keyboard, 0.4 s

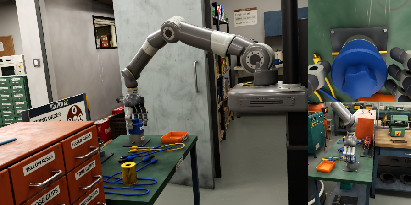R -137 395 1767, 0 100 0, 40 0 92, 94, tips 0 -60 176, 30 57 178, 0 57 178, -30 57 178. Base. Camera 502, -1 16 99, 100 9 0

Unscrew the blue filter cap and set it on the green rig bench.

> e46 x1
